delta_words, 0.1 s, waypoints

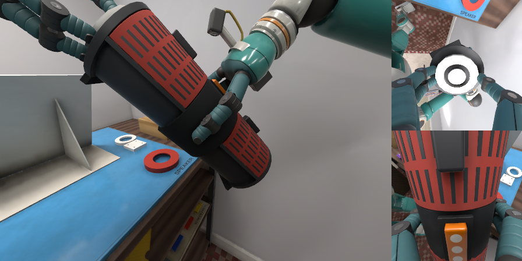R -1 68 215, -68 72 -12, -16 0 99, 104, tips 0 -61 146, 12 60 147, -12 60 147. L -109 -48 198, 70 71 11, 16 -31 94, 74, tips 0 47 145, 12 -45 147, -12 -44 147. Base. Head -9 23. Camera 1074, 0 39 92, 100 0 0

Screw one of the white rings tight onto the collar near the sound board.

R left 1 up 4 near 1 tipaway 1 close 15t500535499i500466500m500468500 L right 1 down 2 ccw 1 close 5t500499500i500500500m500500500 B500500500 E500499
